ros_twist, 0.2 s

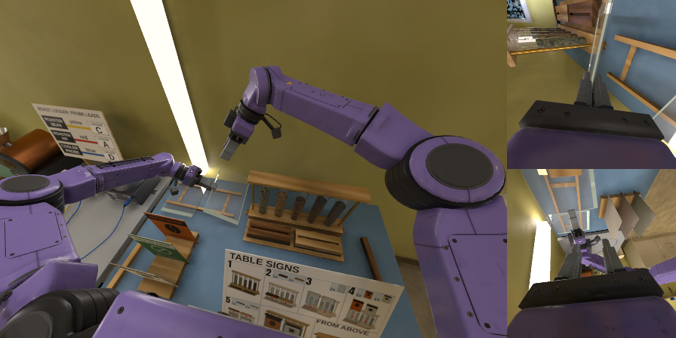R 489 171 1142, -18 48 -86, -98 -17 11, 40. L 519 271 898, 8 -84 -54, 13 55 -83, 7. Base. Camera 128 16 1475, 67 14 -73, 20 -98 0

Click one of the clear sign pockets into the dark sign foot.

right_twist: {linear: {x: 0.000, y: 0.000, z: 0.000}, angular: {x: 0.00, y: 0.00, z: 0.00}}
right_gripper: {position: 0.040}
left_twist: {linear: {x: -0.035, y: 0.036, z: 0.114}, angular: {x: 0.00, y: -0.67, z: -0.14}}
left_gripper: {position: 0.000}
cmd_vel: {linear: {x: 0.000, y: 0.000}, angular: {z: 0.00}}
